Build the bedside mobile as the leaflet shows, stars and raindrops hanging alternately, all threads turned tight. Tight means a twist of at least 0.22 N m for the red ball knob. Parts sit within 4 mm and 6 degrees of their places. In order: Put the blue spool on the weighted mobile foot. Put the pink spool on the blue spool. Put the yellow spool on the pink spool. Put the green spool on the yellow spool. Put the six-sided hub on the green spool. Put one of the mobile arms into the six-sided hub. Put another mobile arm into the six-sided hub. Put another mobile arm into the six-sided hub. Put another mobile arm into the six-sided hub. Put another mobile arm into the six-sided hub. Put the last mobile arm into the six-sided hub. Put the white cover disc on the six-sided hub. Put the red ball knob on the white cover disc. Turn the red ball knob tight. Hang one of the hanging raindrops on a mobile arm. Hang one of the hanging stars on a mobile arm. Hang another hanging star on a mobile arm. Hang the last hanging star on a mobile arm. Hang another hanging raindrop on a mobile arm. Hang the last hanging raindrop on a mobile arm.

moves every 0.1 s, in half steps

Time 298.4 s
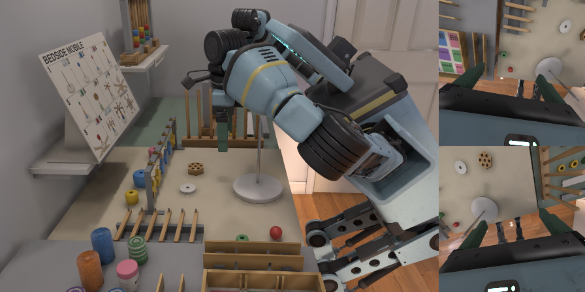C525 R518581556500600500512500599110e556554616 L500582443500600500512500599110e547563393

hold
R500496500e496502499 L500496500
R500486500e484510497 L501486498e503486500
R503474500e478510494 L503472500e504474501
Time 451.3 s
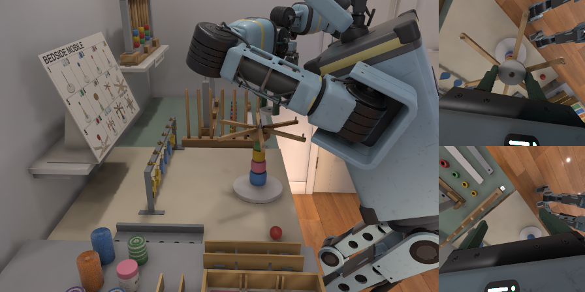C525 R555582588500600500588500452110e624539620 L535589510501600500546500411057e492530445

L466502481
L473506485
L482510490
L490514494
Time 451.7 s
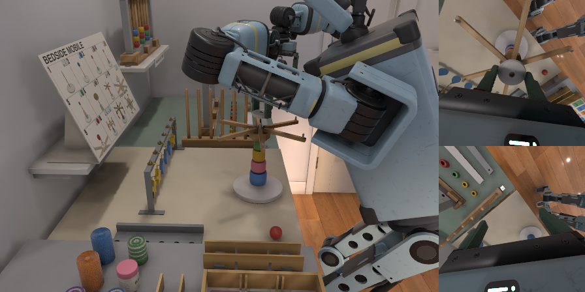C525 R555582588500600500588500452110e624539620 L529591507500600499545499411057e491532440

L497520497
L500522500
L502522501
L500522500
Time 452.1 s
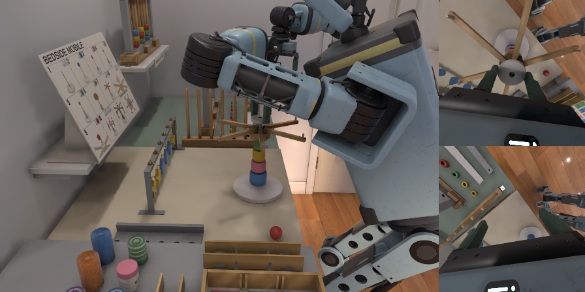C525 R555582588500600500588500452110e624539620 L529595507500600499545499411057e490535440

L500522500
L500518500
L500514500e498500499
L500508500
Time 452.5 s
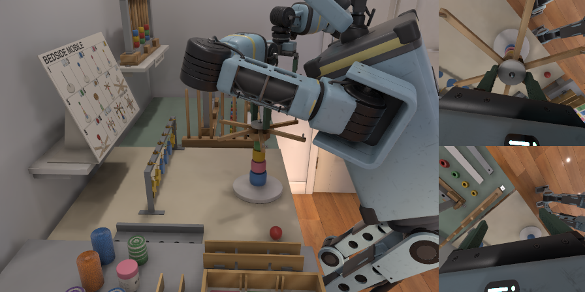C525 R555582588500600500588500452110e624539620 L529599506500600499545499411057e489536440

hold
hold
hold
L500502500500500500517
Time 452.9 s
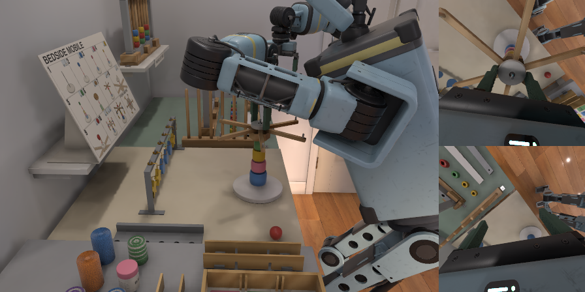C525 R555582588500600500588500453110e624539620 L529599506500600499545499411057e489536441

hold
hold
hold
L500496500
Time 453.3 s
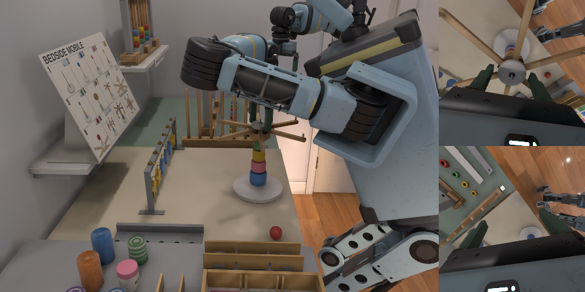C525 R555582588500600500588500453110e624539620 L529600506500600499545499411074e489536441

L500480500
L500462500500500500481
L500444500
L500436500
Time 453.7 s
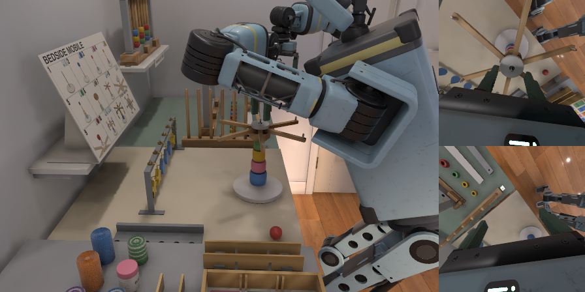C525 R555582588500600500588500452110e624539620 L529590506500600499545499411055e490533440

L500444500
L500460500
L500480500
hold
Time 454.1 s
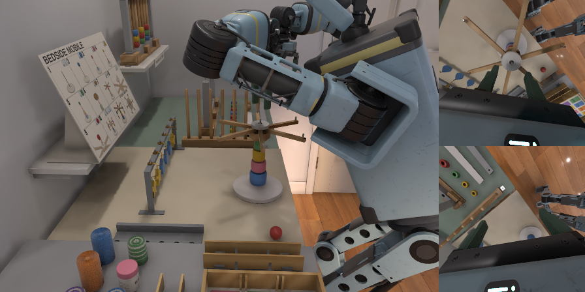C525 R555582588500600500588500452110e624539620 L529583506500600499545499411055e492528439

hold
hold
B500498506
B500495515
B500492526
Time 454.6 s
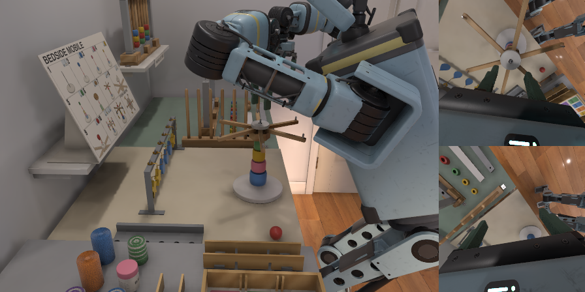C525 R552582587500600500589500455110e621539621 L528583505500600499548499412055e493528437

B500488537
B501485547
B502482555
B502480562
